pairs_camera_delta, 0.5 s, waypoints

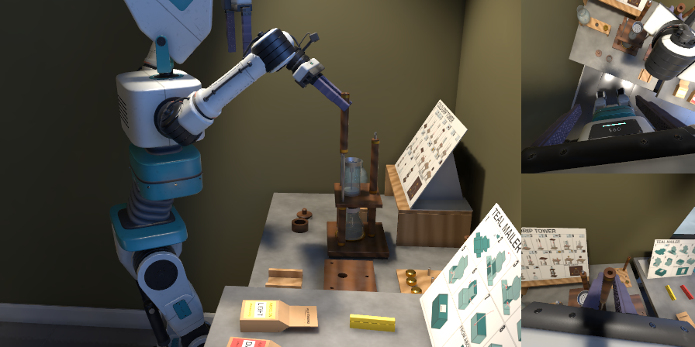R 245 -200 1549, 74 67 -4, -35 33 -87, 23. L -66 -378 1643, 3 94 34, 37 31 -88, 128. Base. Camera 1555, -3 -94 -34

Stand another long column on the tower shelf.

R: position x=+3 y=+106 z=+39 rotation rx=+0.4 ry=-0.1 rz=+0.5 grip=-9 | L: position x=+0 y=+0 z=+0 | base forward=+0 left=+0 turn_left=+0.0
